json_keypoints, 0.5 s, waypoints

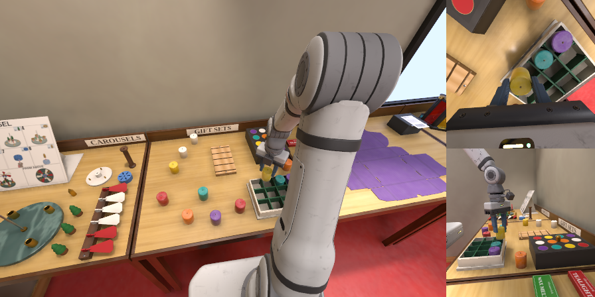R 463 -111 108, 0 0 -100, -67 -74 0, 41. Base. Camera 5 139 705, 71 -10 -69, -14 -99 0
{"arm": {"points": [463.5, -111.8, 227.7, 483.7, -88.5, 107.8, 442.8, -133.9, 107.6]}, "base": [0.0, 0.0, 0.000]}

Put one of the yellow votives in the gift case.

{"arm": {"points": [449.4, -121.6, 222.6, 468.3, -100.0, 102.5, 428.4, -142.3, 102.7]}, "base": [0.0, 0.0, -0.001]}
